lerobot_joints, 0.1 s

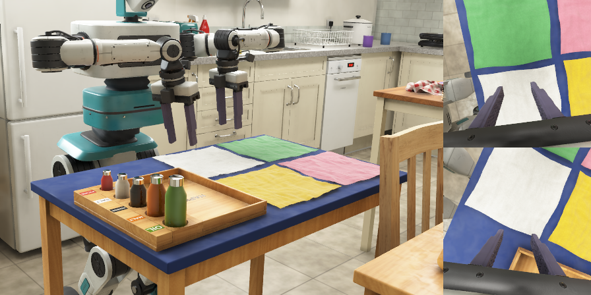R joints 95 35 -90 109 -82 81 -32, 420 -68 100, 1 19 -98, 96 27 7, 61. L joints 100 38 -91 116 98 -98 -13, 382 155 114, 0 12 -99, 100 -2 0, 61. Torso joints 244. Base. Camera 1566 -1006 480, -70 67 -26, 68 73 3
{"right_j1.pos": 95.4, "right_j2.pos": 34.7, "right_j3.pos": -89.9, "right_j4.pos": 108.7, "right_j5.pos": -82.4, "right_j6.pos": 80.6, "right_j7.pos": -31.9, "right_grip.pos": 48, "left_j1.pos": 99.6, "left_j2.pos": 37.7, "left_j3.pos": -90.9, "left_j4.pos": 116.4, "left_j5.pos": 97.6, "left_j6.pos": -97.7, "left_j7.pos": -12.7, "left_grip.pos": 47, "t1.pos": 244.4, "forward.pos": 0.0, "left.pos": 0.0, "turn_left.pos": 0.0}

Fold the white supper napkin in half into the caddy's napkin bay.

{"right_j1.pos": 94.1, "right_j2.pos": 33.6, "right_j3.pos": -90.0, "right_j4.pos": 112.2, "right_j5.pos": -83.8, "right_j6.pos": 77.6, "right_j7.pos": -22.3, "right_grip.pos": 48, "left_j1.pos": 97.9, "left_j2.pos": 39.2, "left_j3.pos": -91.3, "left_j4.pos": 117.2, "left_j5.pos": 96.0, "left_j6.pos": -95.7, "left_j7.pos": -13.5, "left_grip.pos": 47, "t1.pos": 244.4, "forward.pos": -0.1, "left.pos": 0.0, "turn_left.pos": 0.0}
